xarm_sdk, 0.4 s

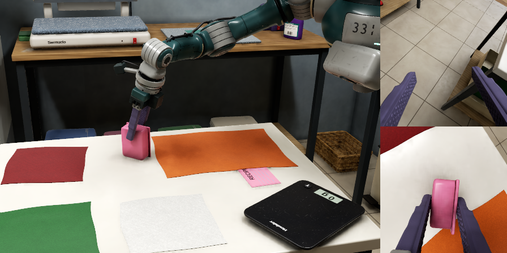R 354 -492 72, -1 -31 -95, -100 -8 4, 34. L 311 336 98, 70 -33 -63, -18 -94 30, 80. Camera 1247 196 578, -79 -46 -40, -51 86 2
right.set_servo_cartesian([353.6, -491.5, 72.5, 177.5, -18.0, -84.4])
right.set_gripper_position(365)
left.set_servo_cartesian([311.4, 335.9, 97.9, 154.5, -45.8, 8.2])
left.set_gripper_position(850)

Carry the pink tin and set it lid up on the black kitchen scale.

right.set_servo_cartesian([353.6, -491.8, 80.0, 177.6, -18.1, -84.5])
right.set_gripper_position(230)
left.set_servo_cartesian([311.4, 335.7, 97.6, 154.5, -45.8, 8.2])
